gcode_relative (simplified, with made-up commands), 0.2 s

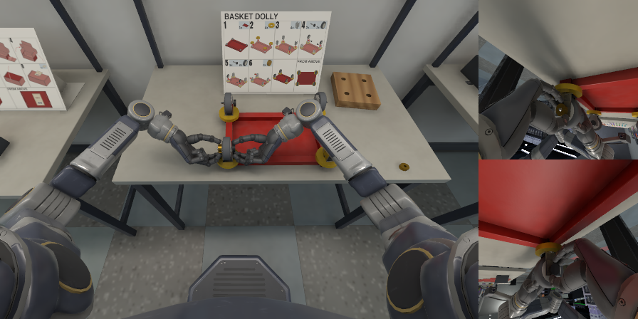R 474 8 85, -3 100 0, -42 -1 -91, 29, tips 15 25 124, 24 68 125, 6 69 125, -10 40 66, -21 39 59. L 474 70 85, 3 -100 -1, 49 1 87, 27, tips 19 -25 124, 24 -68 126, 5 -66 124, -10 -43 56, -22 -42 51. Base. Head 0 57. Camera 104 0 599, 54 0 -84, 0 -100 0

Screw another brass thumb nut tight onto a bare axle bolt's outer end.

T1 G91 G1 X1.1 Y0.1 Z-0.2 A0.0 B0.0 C0.0 S21.2
T1 M100 (thumb) -0.3 4.9 0.1
T1 M100 (index) -0.2 -5.0 -0.4
T1 M100 (middle) 0.4 -4.4 -0.1
T2 G91 G1 X0.0 Y0.4 Z-0.4 A0.0 B0.0 C0.0 S21.5
T2 M100 (thumb) -4.3 -2.0 1.0
T2 M100 (index) -0.5 6.3 -1.0
T2 M100 (middle) 2.1 2.2 1.1
T2 M100 (ring) 0.1 2.1 10.2
T2 M100 (little) 0.6 3.0 9.0
